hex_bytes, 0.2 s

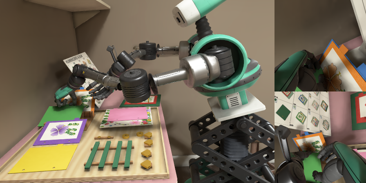R -228 252 1009, -87 40 -28, 3 61 79, 37, tips 15 21 125, 21 73 126, 4 73 126, -12 73 122, -28 75 109. L -361 336 1054, -4 96 28, 100 4 -1, 7, tips 18 -30 106, 18 -62 108, 6 -43 75, -10 -40 66, -21 -39 60. Base. Camera 385, -2 26 97, 100 7 0

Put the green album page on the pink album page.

8008008008008008009E2800800800800800800800800800800800800800800800800800800800800800F638008008008018207FA8008007EB8018007EE7FD8007F2800800800
